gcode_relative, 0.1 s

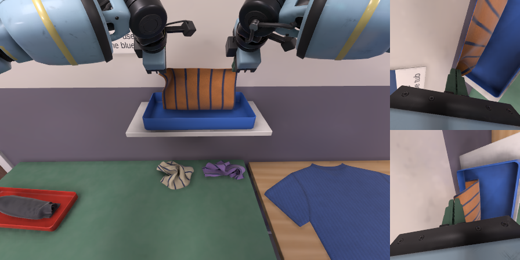R 627 -120 489, 72 1 -69, -69 -4 -72, 2. L 629 98 486, 73 2 -69, -69 -5 -73, 1. Base. Head 0 36. Camera 108 0 633, 81 0 -58, 0 -100 0

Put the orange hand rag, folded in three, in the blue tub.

T1 G91 G1 X5.3 Y-0.2 Z-3.5 A0.0 B-0.3 C0.0 S0.0
T2 G91 G1 X5.4 Y0.0 Z-2.4 A0.0 B0.0 C0.0 S0.0
